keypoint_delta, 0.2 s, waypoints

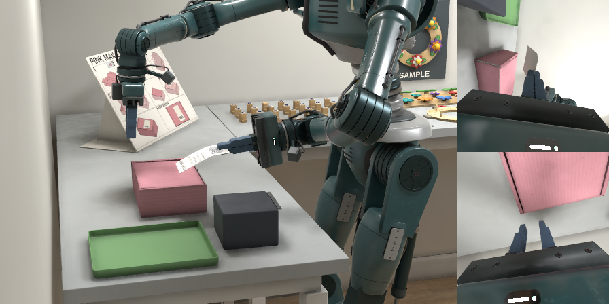R -237 435 1726, -7 100 -1, 20 0 -98, 26. L -19 436 1568, -97 13 -20, -13 -99 -2, 0. Base. Camera 1384, -1 27 96, 100 2 0

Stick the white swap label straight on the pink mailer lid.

R500500500500501500500500500 L474501546500500500500500500 B500500500
